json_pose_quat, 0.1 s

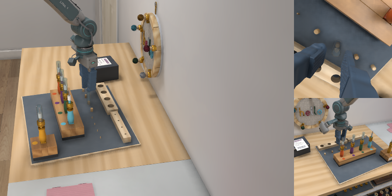R 544 347 91, 0 0 -100, -52 85 0, 28. Base. Camera 625 -1000 822, 11 86 -51, 99 -10 4
{"arm": {"position": [0.544, 0.347, 0.091], "rotation": [0.000, -0.271, 0.963, 0.001], "gripper": 0.028}, "base": [0.000, 0.000, 0.000]}

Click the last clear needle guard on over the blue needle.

{"arm": {"position": [0.545, 0.347, 0.089]}}
